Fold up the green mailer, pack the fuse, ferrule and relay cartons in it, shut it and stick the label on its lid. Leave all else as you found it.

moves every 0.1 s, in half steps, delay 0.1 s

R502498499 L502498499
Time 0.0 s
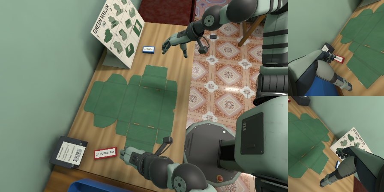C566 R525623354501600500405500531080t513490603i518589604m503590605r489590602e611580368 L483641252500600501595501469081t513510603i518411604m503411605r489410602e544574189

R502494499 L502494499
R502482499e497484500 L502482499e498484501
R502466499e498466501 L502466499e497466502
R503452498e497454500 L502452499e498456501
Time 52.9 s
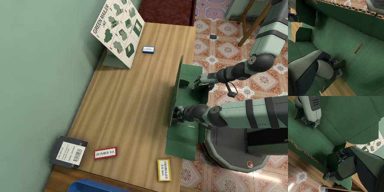C566 R564664330500600500406500533048t513503605i517569605m504559605r490560602e614578368 L530673291456582464492457410013t514471602i517458600m502432603r489424602e595575272

R503502495500494500500m500495500r500495500
R503502495502494499500m500495500r500495500
R503500498502494499500m500495500r500495500
R505500496500494500500m500495500r500495500
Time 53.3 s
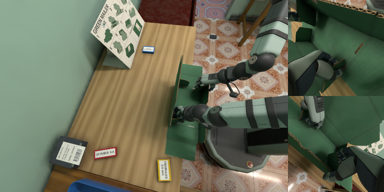C566 R565665329500600500405500530046t513503605i517569605m504554605r490554602e614578369 L530673291456582464492457410013t514471602i517458600m502432603r489424602e595575272

R505500496500494500500m500495500r500495500
R502502496500496500500m500499500r500499500
R503502495500496500500t501518499i500490499m500496498r500505500
R503502495499494498500t502536494i500481497m500492496
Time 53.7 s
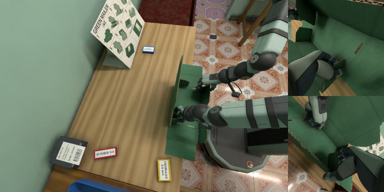C566 R566664329499600500404499526044t513503605i517569605m504550605r490550602e615578370 L530673291456582464492457410013t514471602i517458600m502432603r489424602e595575272

Rt504545486i500475494m500489494
Rt502526493i500486497
Rt501512495i499489497m502482494r500498500
Rt500505498i499494499m502480494r500494500
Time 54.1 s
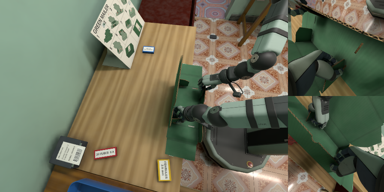C566 R567665329500600500403500524002t513532601i518548602m503546603r490555602e615578370 L530673291456582464492457410013t514471602i517458600m502432603r489424602e595575272

Rt501511496i500492498m503480493r500491500
Rt503519492i500494498m502483491r500489500
Rt503525488i500492497
Rt504530485i500492496m502484490
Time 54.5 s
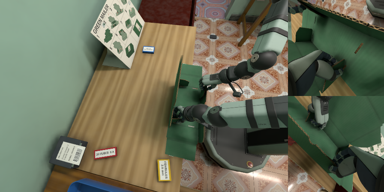C566 R566664329500600500403500524001t513526603i517542601m503539605r490545603e615578370 L530673291456582464492457410013t514471602i517458600m502432603r489424602e595575272

Rt504531484i500491495m502483489
Rt504535481i499486493m502482488r500498500
Ri497485493r500496500
Ri497486493
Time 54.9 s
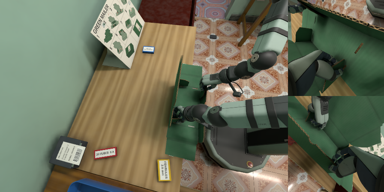C566 R566664329500600500403500524000t513527603i519541601m503539605r490541602e615578370 L530673291456582464492457410013t514471602i517458600m502432603r489424602e595575272

hold
Rt505536480i499485491m502482487
Rr502493496
Rt502520492i500492496m501490494r501496498
R493504498t499500500i501500500m500499500r500501500
R490502500t500499500i500501500m500501500
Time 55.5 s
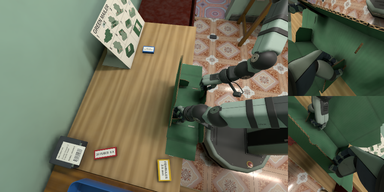C566 R566664329500600500403500524002t513525604i518540602m504539605r490538602e615578370 L530673291456582464492457410013t514471602i517458600m502432603r489424602e595575272

R488504501500504500500r500502501
R491504507500506500500t500501499i500502500m500502500r500502500
R492502516500510500500t500501499i500502500r500503500
R497500525500512500500t500497500i500506501m500506500r500506500
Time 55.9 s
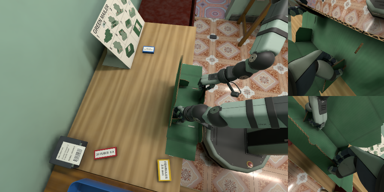C566 R565665330500600499404500527006t513523603i517543602m503541606r490540602e615578370 L530673291456582464492457410013t514471602i517458600m501432603r489424602e595575272

R498500530500514500500t499495500i500514502m500511500r500509500
R500500533501514502500t499492500i500520502m500518500r500516500
R503502536501512502500t499489501i500520502m500518500r500517500
R515504544503504508500t499487501i500514501m500516500r500517500
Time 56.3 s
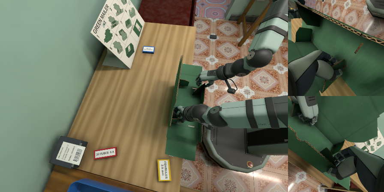C566 R565665336499600500407499536029t513516604i518560605m503555606r490553602e616578373 L530673291456582464492457410013t514471602i517458600m501432603r489424602e595575272

R531506555506490518500i500510501m500513500r500512500e536512561
R543510555508480527500t500491500i500509500m500512500r500513500
R546514548508476529500t501496500i500506500r500510500
R537514534505480526500i500502500
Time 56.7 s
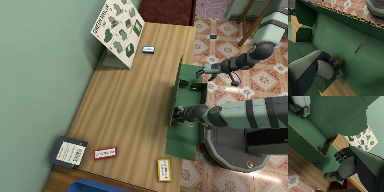C566 R573666349482598504405481526059t512502605i518575605m503573606r490572603e626581388 L530673291456582464492457410013t514471602i517458600m501432603r489424602e595575272

R526512520503486520500t501501500
R517510512502490516500t500502500i500499500
R516510508500490513500
R515508506500490513500
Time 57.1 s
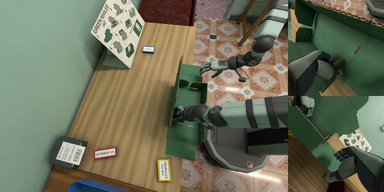C566 R577668353470595504407469518058t513503605i518575606m503575605r490575602e639591401 L530673291456582464492457410013t514471602i517458600m501432603r489424602e595575272

R515508503500490513500
R513504507500492513500
R509502508500492513500
R507502512503492513500
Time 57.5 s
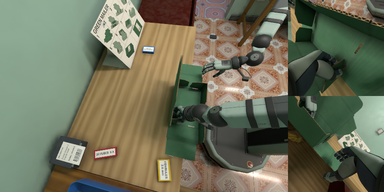C566 R581670355462592503408462513058t513504605i518575606m503575605r490575602e654603409 L530673291456582464492456410013t514471602i517458600m501432603r489424602e595575272

R507504512503494513500e535552508
R511506514502492516500e532550508
R518516519503488523500e534554504
R523530525503488533500e527558499
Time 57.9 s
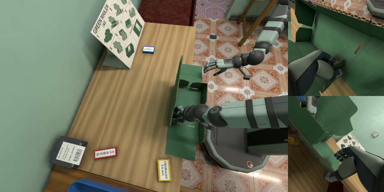C566 R583672358453588501412453506058t513504605i518575606m503575605r490575602e662614411 L530673291456582464492457410013t514471602i517458600m501432603r489424602e595575272

R519550524504492538500e497570487
R512566516504498538500e475586474
R505572506503500536500e474598464
R500568500500502533500e499602460
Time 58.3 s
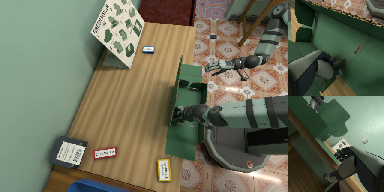C566 R587685362429571501429429500058t513504605i518575606m503575605r490575602e659631406 L530673291456582464492457410013t514471602i517458600m501432603r489424602e595575272

R484558502499504531500e512592460
R463546509500504526500e506576459
R455528510499502518500e499548470
R458512508500500510500e500524484
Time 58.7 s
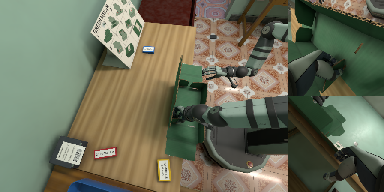C566 R581694364417555502445417502058t513504605i518575606m503575605r490575602e660647398 L530673291456582464492457410013t514471602i517458600m501432603r489424602e595575272

R471490505e503500500
R487468500e506482513
R498448497500498497500
R499438493500494497500
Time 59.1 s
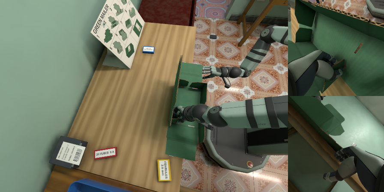C566 R577688365416555502446416501058t513504605i518575606m503574606r490575602e662644400 L530673291456582464492457410013t514471602i517458600m501432603r489424602e595575272

R498434491502486493500
R496438488503474488500
R494444487502468483500m500501499
R496450485502466483500
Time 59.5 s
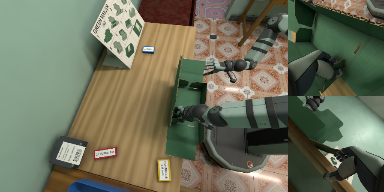C566 R577676363420560492441420493057t513504605i518575606m503574606r490575602e666629408 L530673291456582464492456410013t514471602i517458600m501432603r489424602e595575272

R492458483504464482500
R489466483506464482500m500502500
R489470483506464482500
R488470482506466482500m500500501
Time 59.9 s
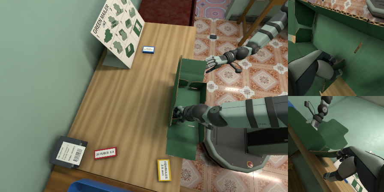C566 R575667359434571473435429472058t513504605i517574606m503575605r490575602e672617412 L530673291456582464492456410013t514471602i517458600m501432603r489424602e595575272

R485472481509466483500
R479476481510466484500i500502499m500499500
R475478479512466483500
R473480475513466484500
